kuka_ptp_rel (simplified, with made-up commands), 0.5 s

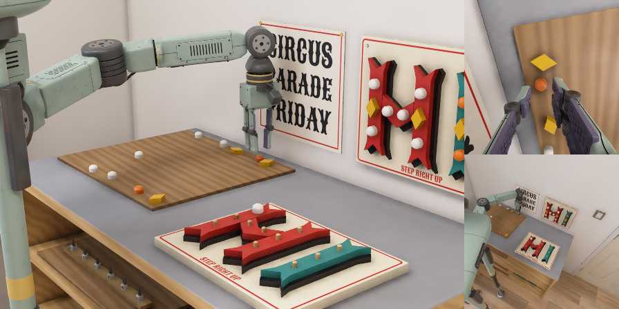R joints -5 99 89 64 82 95 68, 801 -288 58, 0 0 -100, -81 59 0, 31. Torso joints 616. Base. Camera -750 -964 556, 86 42 -30, 43 -90 -1

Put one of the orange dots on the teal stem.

PTP_REL {A1 -0.35, A2 -1.91, A3 1.17, A4 1.07, A5 1.17, A6 -2.01, A7 -0.49}
